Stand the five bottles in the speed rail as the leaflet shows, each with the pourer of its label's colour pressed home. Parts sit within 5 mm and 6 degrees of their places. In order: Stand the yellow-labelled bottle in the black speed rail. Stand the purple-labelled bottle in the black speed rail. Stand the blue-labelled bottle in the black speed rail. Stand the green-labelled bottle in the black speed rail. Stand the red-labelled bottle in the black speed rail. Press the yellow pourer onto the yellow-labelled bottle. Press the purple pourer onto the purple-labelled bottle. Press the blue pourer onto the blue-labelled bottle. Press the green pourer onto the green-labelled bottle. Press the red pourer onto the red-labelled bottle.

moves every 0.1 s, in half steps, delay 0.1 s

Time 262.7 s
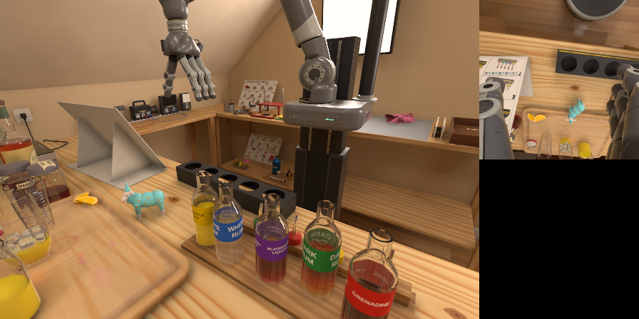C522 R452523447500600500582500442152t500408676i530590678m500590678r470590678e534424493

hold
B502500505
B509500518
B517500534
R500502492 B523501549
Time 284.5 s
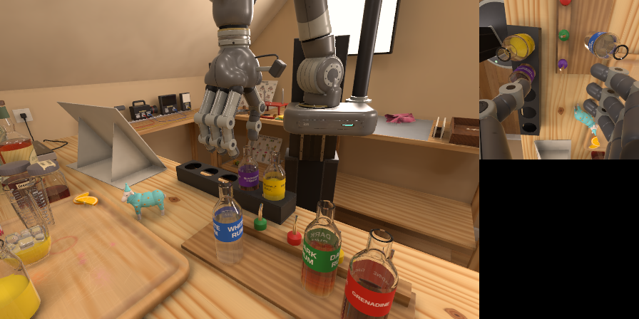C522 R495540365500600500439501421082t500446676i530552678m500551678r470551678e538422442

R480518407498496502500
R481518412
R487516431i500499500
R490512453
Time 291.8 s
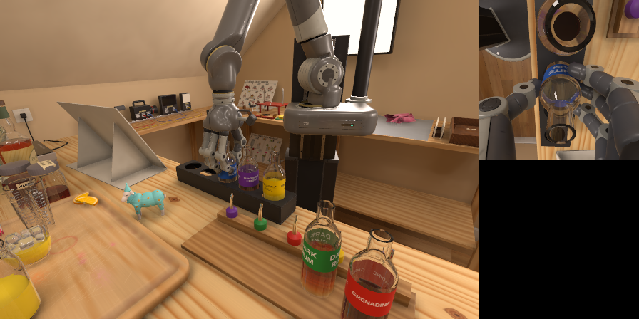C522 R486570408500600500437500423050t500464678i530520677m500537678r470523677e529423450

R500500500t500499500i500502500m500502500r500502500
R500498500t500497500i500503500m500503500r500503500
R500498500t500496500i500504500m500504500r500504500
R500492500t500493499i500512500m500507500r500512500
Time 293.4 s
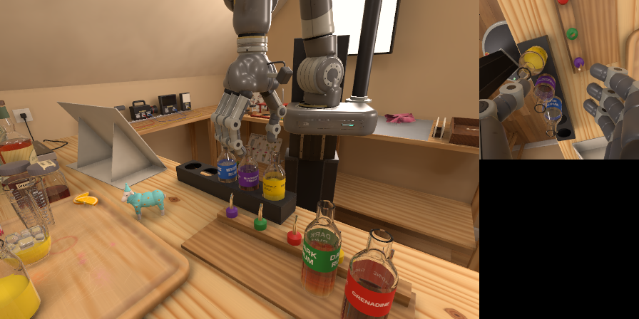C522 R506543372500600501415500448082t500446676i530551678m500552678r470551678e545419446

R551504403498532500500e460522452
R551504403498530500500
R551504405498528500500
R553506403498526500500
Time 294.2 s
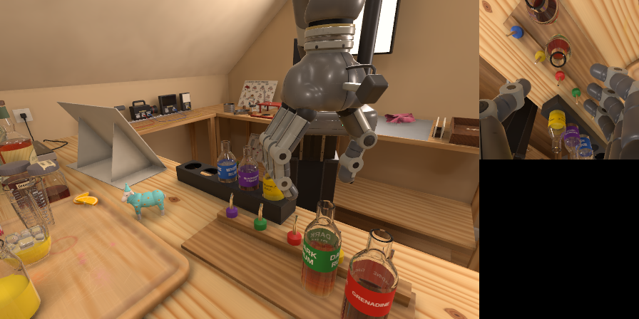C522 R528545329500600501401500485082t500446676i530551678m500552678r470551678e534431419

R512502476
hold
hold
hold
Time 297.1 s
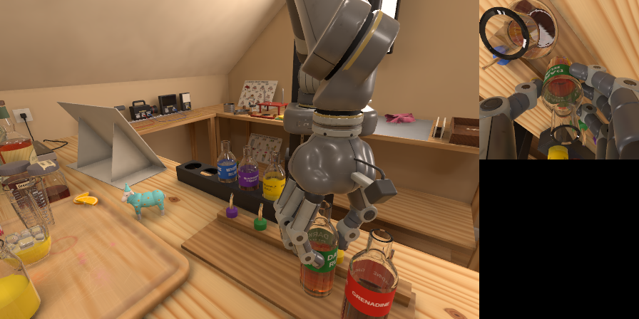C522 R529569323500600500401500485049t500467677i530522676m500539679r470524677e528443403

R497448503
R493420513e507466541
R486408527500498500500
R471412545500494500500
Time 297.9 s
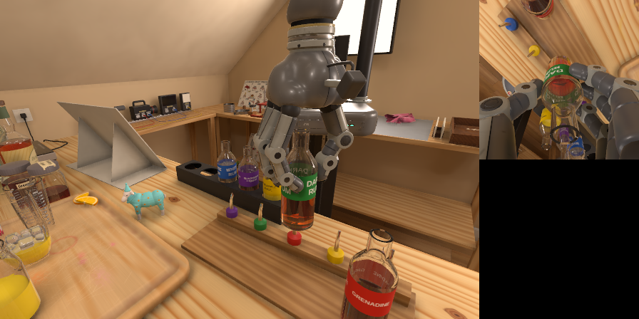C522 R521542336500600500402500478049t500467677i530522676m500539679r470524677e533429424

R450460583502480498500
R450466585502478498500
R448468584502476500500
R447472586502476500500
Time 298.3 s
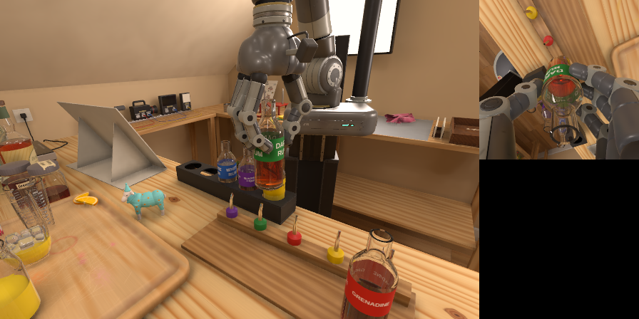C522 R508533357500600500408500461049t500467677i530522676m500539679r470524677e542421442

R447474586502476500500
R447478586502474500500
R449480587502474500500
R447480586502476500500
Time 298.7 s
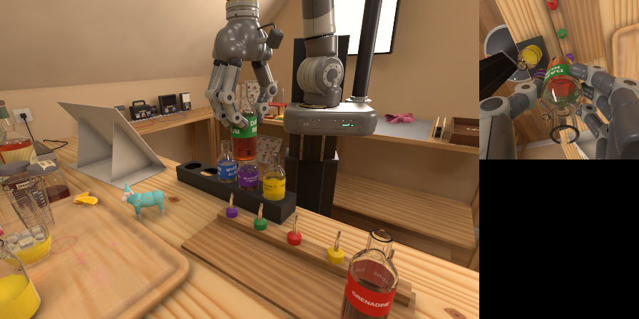C522 R498528374500600500416500445049t500467677i530522676m500539679r470524677e549418448

R447482586502478500500
R447484588500478498500
R447484588502478498500
R447486586502482500500
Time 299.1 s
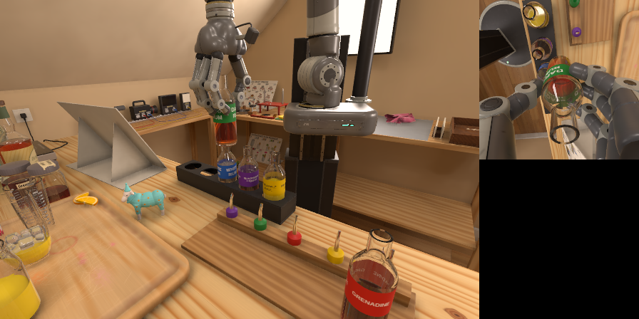C522 R485524396501600499429500430049t500467677i530522676m500539679r470524677e556417453

R448492584502484502500
R453516580502490500500
R457544570502496500500
R468572550
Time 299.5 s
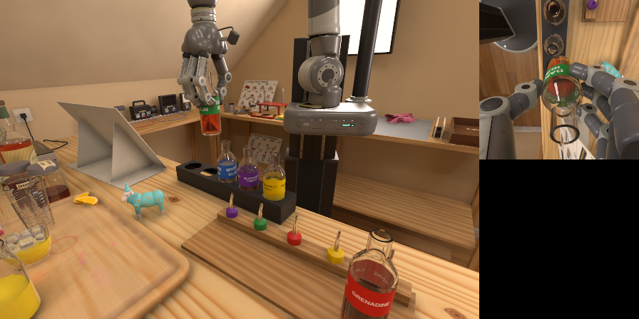C522 R474526414500600500436500423049t500467677i530522676m500539679r470524677e554417455

R480588532
R490594518e440510503
R496592509
R499572504
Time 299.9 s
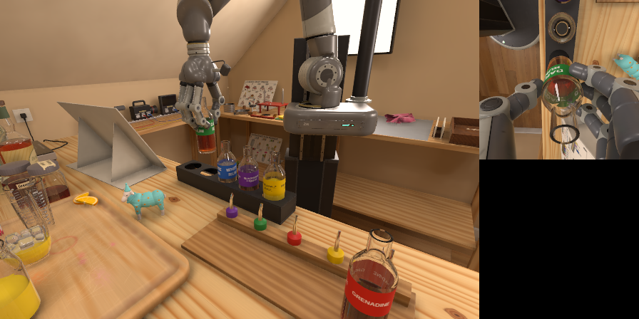C522 R470543421501600500437501423049t500467677i530522676m500539679r470524677e544419455

R502548498
R503524497
hold
hold
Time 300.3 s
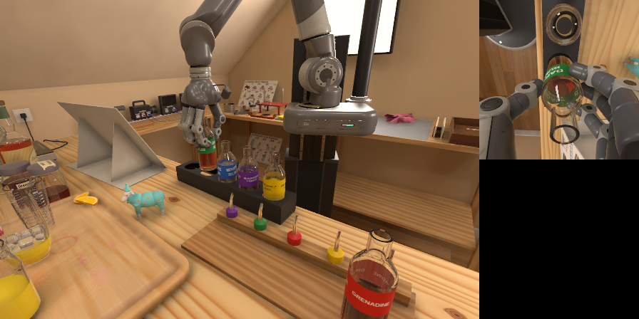C522 R470555421500600501437500423049t500467677i530522676m500539679r470524677e536421455

hold
R502508500
R502520502
R500528502
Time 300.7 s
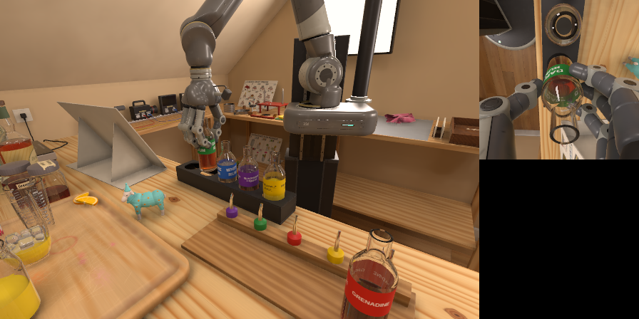C522 R470557421500600500437500423049t500467677i530522676m500539679r470524677e534421455

R498534500
R500542498
R500546500
R500536502
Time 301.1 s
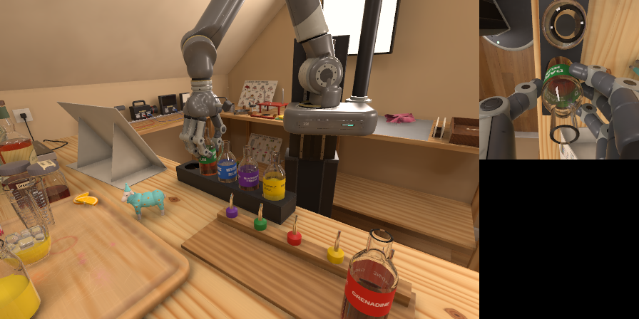C522 R470565421500600500437500423049t500467677i530522676m500539679r470524677e529423454

R502522500
R502510498
hold
hold
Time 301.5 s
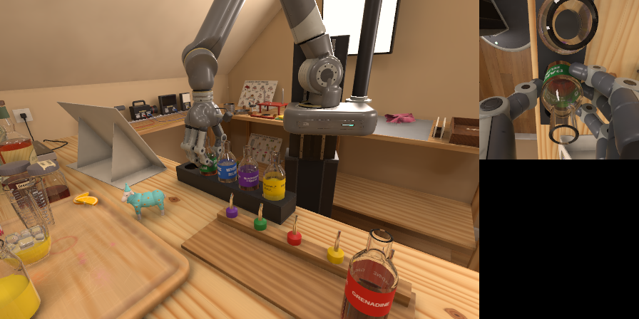C522 R470570421500600500437500423049t500467677i530522676m500539678r470524677e524425453

Rt500513497i500494498m500490498r500495499
R500500500t500505499i500498499m500497499r500498499
Rt500499500i500501500m500501500r500501500
R500498500t500498500i500502500m500502500r500502500
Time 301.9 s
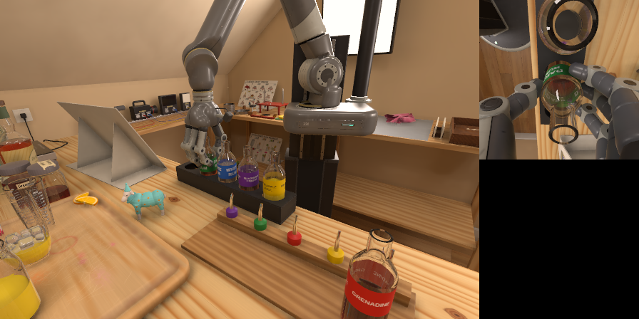C522 R470570421500600500437500423050t500466678i530522676m500539678r470524677e524425453

R500496500t500497500i500503500m500503500r500503500
R500492500t500496499i500504500m500504500r500505500
R500472500t500488498i500515501m500511500r500516501
R502450498t500482499i500523502m500518500r500523502
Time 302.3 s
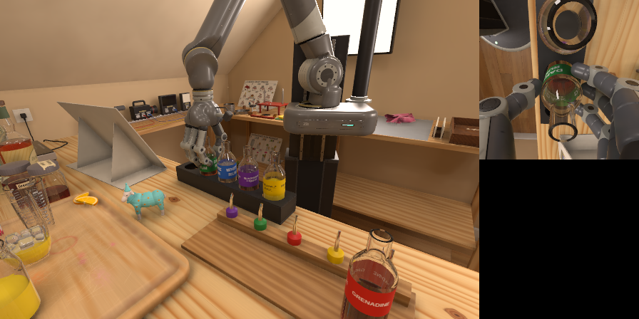C522 R470570421500600500437500423056t500463677i530525676m500542678r470528677e525425453

R512428484t500485499i500523501m500514499r500520501
R520418468m500506499
R532428448i500507500m500498500
R542444432500498498500t500499500m500495500
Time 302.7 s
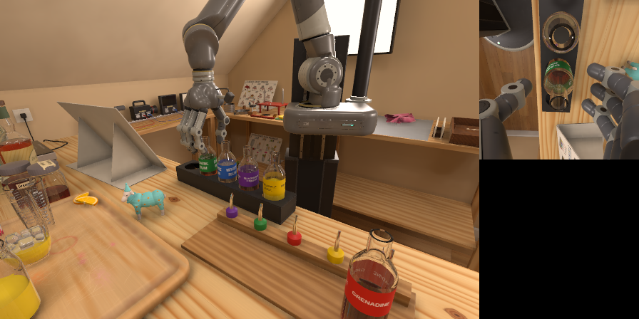C522 R472555418499600500437500423087t500447676i530549678m500558678r470550678e537420454

R549460421m500494500
R552474416m500496500
R555486414
R555492414498498500500
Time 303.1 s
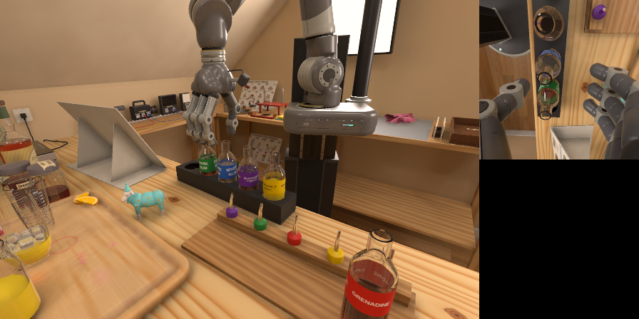C522 R484545399499600501437500422083t500446676i530551678m500552678r470551678e546419450

R555496414
R555500414498498498500
R553500412e474510478
R555502412498498500500e473512475
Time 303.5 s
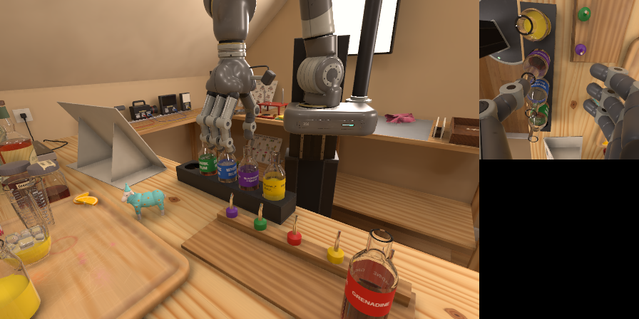C522 R495544382500600500438500422082t500446676i530551678m500552678r470551678e544419447

R554500416
R555500414498498500500
R555500412
R555502414500498500500
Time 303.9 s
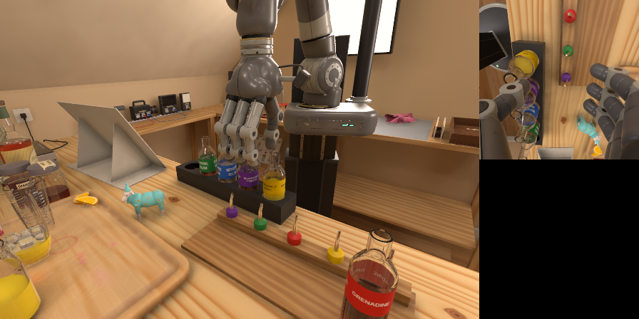C522 R507544362500600500439500421082t500446676i530551678m500552678r470551678e538422439

R555502414
R555500414498498500500
R555500414
R555500414498498500500
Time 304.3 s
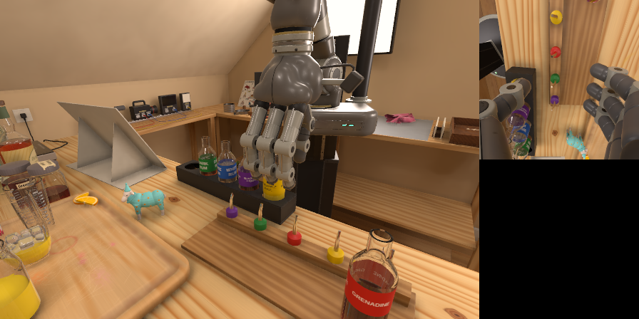C522 R521544340500600501440501420082t500446676i530551678m500552678r470551678e533429424

R555500414
R555502414498498500500
R552502417e498538436
R549500421
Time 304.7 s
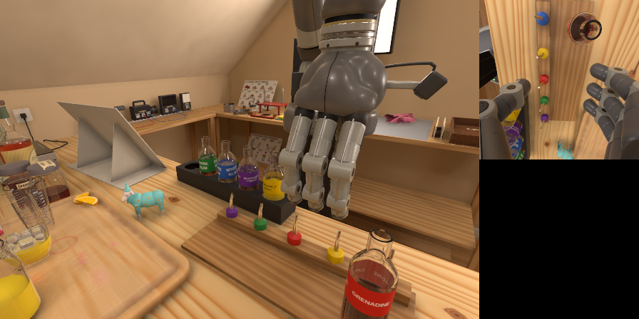C522 R532545323500600501441501420082t500446676i530551678m500552678r470551678e533435412

R539500437
R528500457
R515500481
hold
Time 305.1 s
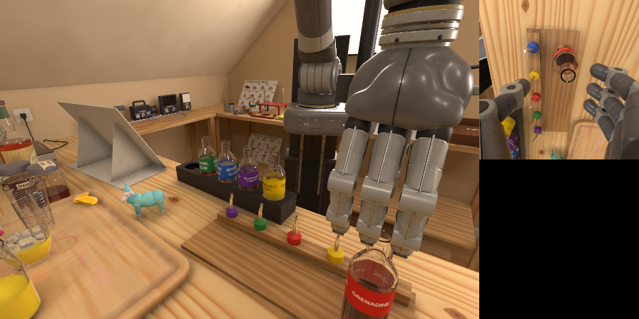C522 R541545309500600501441501419082t500446676i530551678m500552678r470551678e534442401

hold
hold
R497516493t500504500i500496500m500496500r500496500
R495538487t500505500i500495500m500495500r500495500
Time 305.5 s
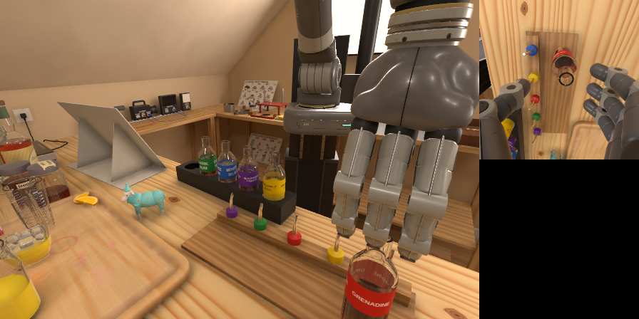C522 R541545308500600500441500419082t500446676i530551678m500552678r470551678e534442401

R493558486i500495500m500495500r500495500
R494570488t500502500i500499500m500499500r500499500
R499572496t500507499i500496500m500496500r500496500
R500568498t500502500i500499500m500499500r500499500e486528480
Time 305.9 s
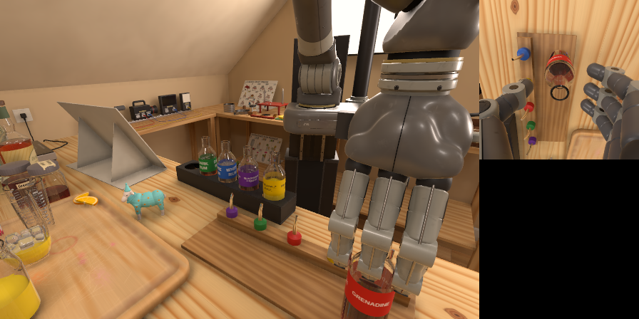C522 R540559305500600500441501419073t500450676i530547678m500547678r470547678e532449394

R500552500t500506499i500496500m500496500r500496500
R500536502t500499500i500501500m500500499r500501500
R500516502i500501500m500501500r500501500
Ri500501500m500501500r500501500
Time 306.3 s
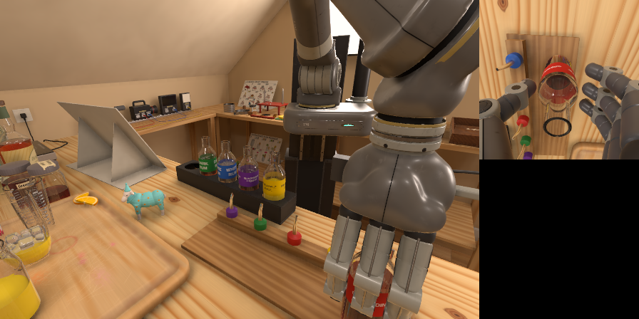C522 R540569305500600500441500419067t500454676i530545678m500545678r470545678e530453392

R500500500
hold
Rt500512500i500491500m500491500r500491500
Rt500510502i500495502m500495502r500495502
Rt500515500i500488499m500489499r500488499
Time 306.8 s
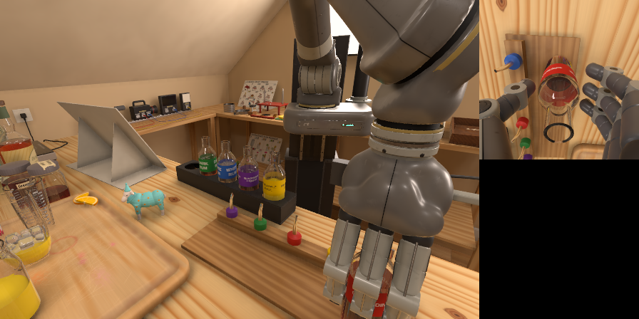C522 R540570305500600500441500419061t500457676i530542678m500542678r470542678e530453392

Rt500515499i500488498m500488498r500488498
Rt500517498i500488498m500488498r500488498
Rt500517497i500490498m500488498r500490498
Ri500491498r500491498
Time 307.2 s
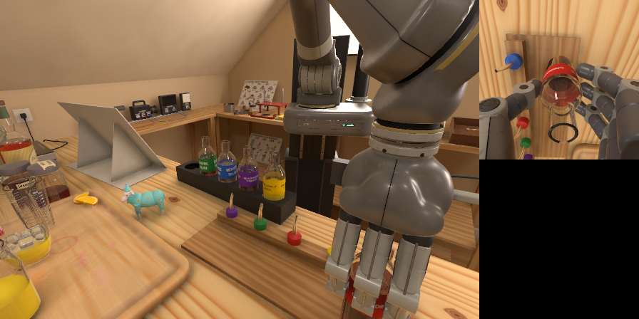C522 R540569305500600500441500419050t500466677i530529677m500540679r470529677e530453392

Ri500491498m500485496r500491498
Ri500490498m500484497r500491499
Ri500492498r500491499
Ri500494499m500485497r500491498
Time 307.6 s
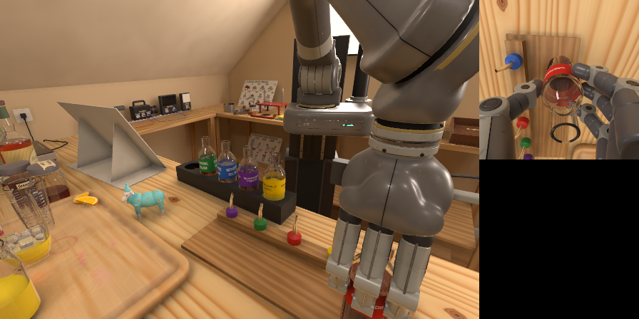C522 R540569305500600500441500419050t500466677i530525676m500540679r470523676e530453392

hold
hold
R498474500
R497446503
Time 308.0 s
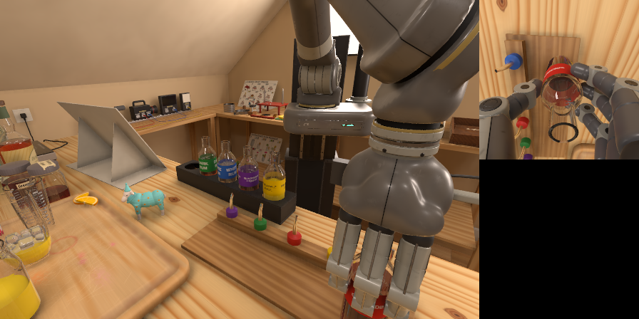C522 R540569305500600500441500419050t500466678i530524677m500539679r470521676e530453392

R487424520
R477416540
R462422557
R453436569
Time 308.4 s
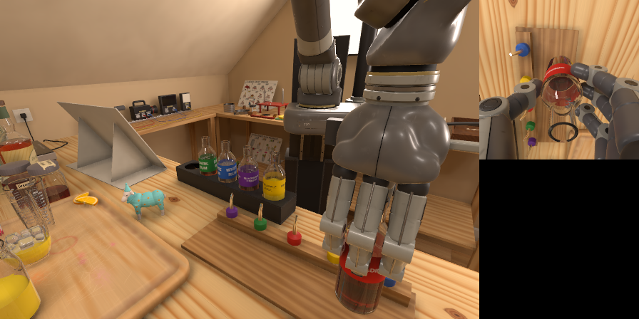C522 R537555309500600499441499419050t500466678i530524677m500539679r470521676e531444400

R448448576e492454572
R447456578502502500500
R444462582
R446464584
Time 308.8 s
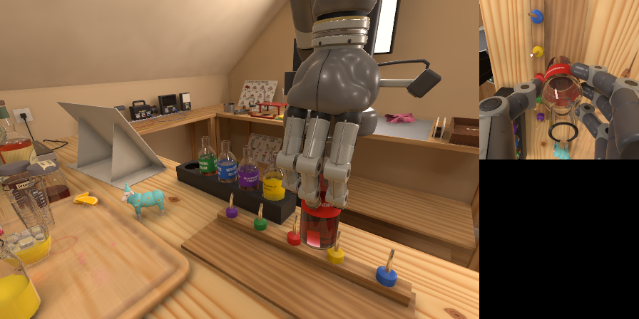C522 R526543326500600499440499420050t500466678i530524677m500539679r470521676e531433416

R445468586
R443470586502502498500
R442472583
R442474585502502500500
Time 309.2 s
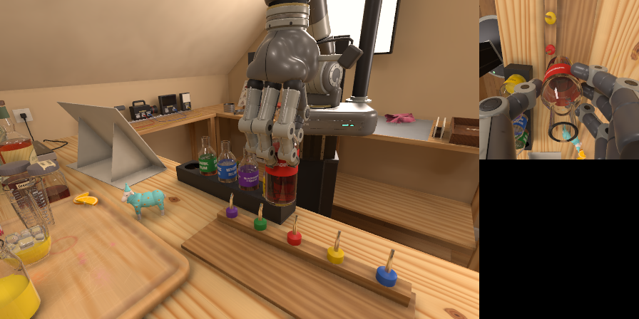C522 R514536345500600499440499420050t500466678i530524677m500539679r470521676e536425432

R443476586
R443476586
R443478586502502500500
R443480586
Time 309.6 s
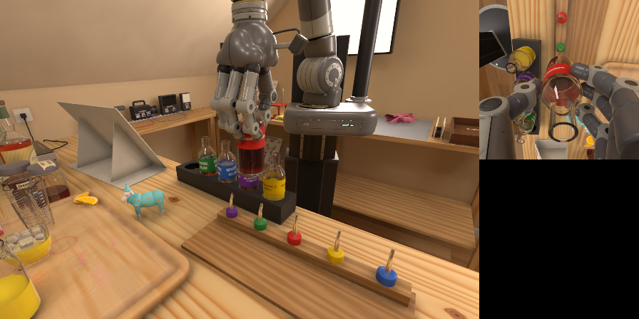C522 R499530366500600499439499421050t500466678i530524677m500539679r470521676e545419445

R443480586
R443482586502502498500
R442482585
R442482585502502500500
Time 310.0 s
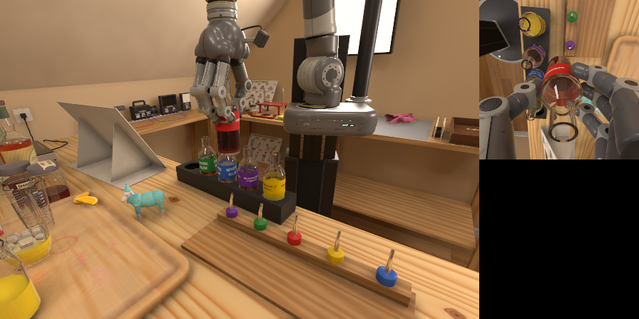C522 R487526385500600499438500421050t500466678i530524677m500539679r470521676e551418451

R443482586
R444482584
R443482586502502500500
R443484586
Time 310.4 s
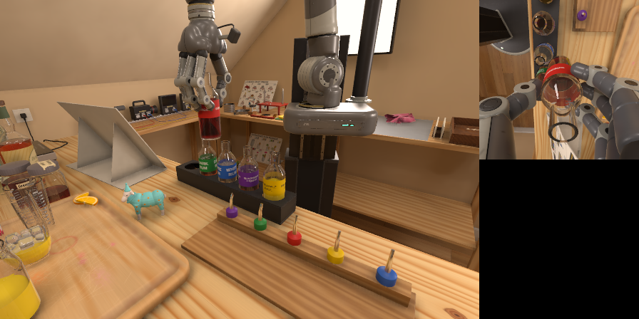C522 R474523404500600500438500422050t500466678i530524677m500539679r470521676e552417454

R442488585
R444500584
R448526576
R454552567
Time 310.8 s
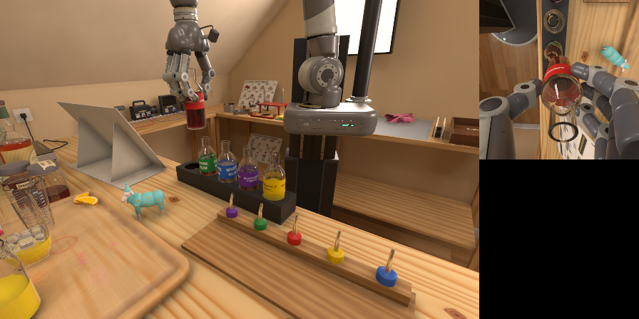C522 R461522423500600500437500422050t500466678i530524677m500539679r470521676e546418456

R468576550e450510513
R478590532500502502500
R488596518
R496592507
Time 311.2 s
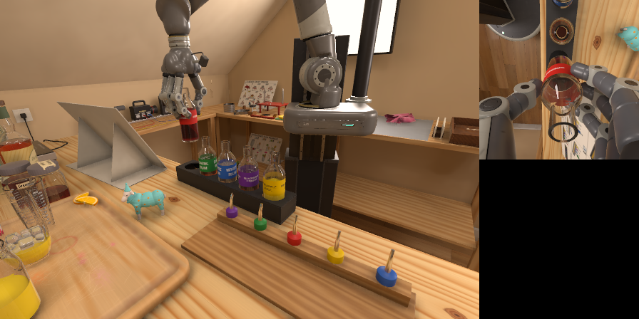C522 R455537433501600500437500423050t500466678i530524677m500539679r470521676e537420458

R500574502
R500550498
R502524498
hold
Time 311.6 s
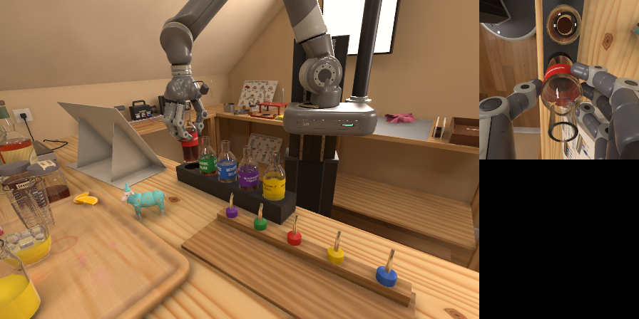C522 R454554435501600500436500423050t500466678i530524677m500539679r470521676e527424458

hold
hold
R502508500
R502520500
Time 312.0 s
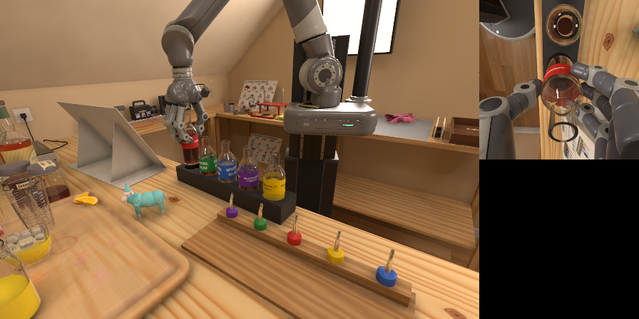C522 R454555434500600500436500423050t500466678i530524677m500539679r470521676e527424458

R502530500
R502534500
R502542500
R500546500
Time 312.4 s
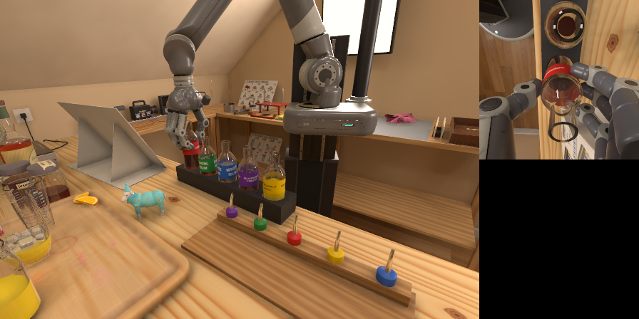C522 R454562435500600500436500423050t500466678i530524677m500539679r470521676e523425457

R500536500
R500522500
R502510500
hold
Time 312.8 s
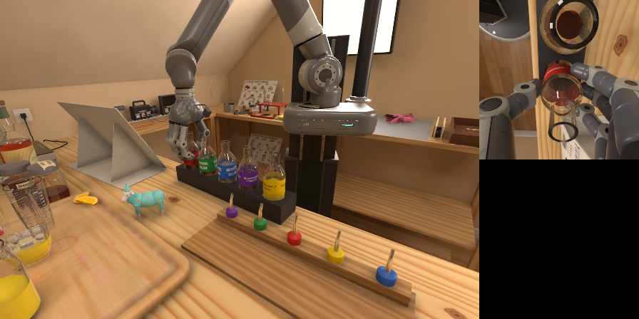C522 R454570435500600500436500423050t500466678i530524677m500539679r470521676e518428457

hold
R500502498t500512498i500500501m500489498r500498500
Rt500495504i500518507m500504503r500523507
Rt500467505i500556504m500522504r500561504
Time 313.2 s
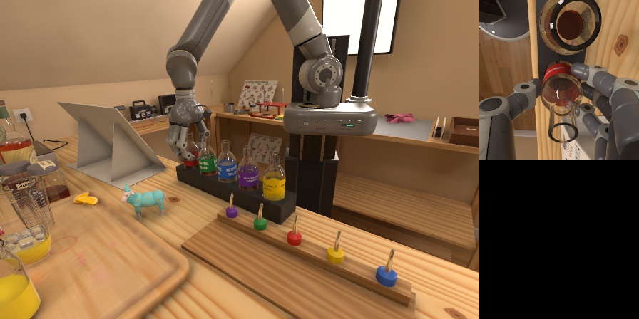C522 R454570435500600500436500423051t500465678i530525678m500539679r470522677e517428457

Rt500451501i500581489m500543501r500589487
Rt500452496i500570480m500544497r500570481
Rt500470494m500530495r500537483
Rt500483495i500519488r500516489
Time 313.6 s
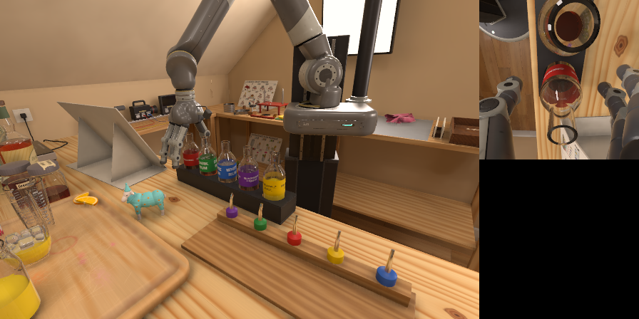C522 R454571434500600500436500423129t500425682i530599674m500578682r470603672e517429457

Rt500489496i500511492r500513489
Rt500494497i500508494
R502484500t500506499i500507494m500492500r500507495
R502460500t500511500m500488500
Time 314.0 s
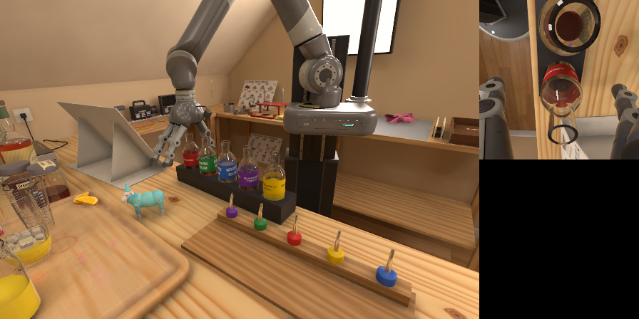C522 R454571434500600500436500423152t500408676i530620660m500590678r470622659e517429457

R513440487t500511499i500503498m500489499
R531430464t500509499m500490499
R546436443t500507499m500489499
R557450431500498498500t500507500m500488500
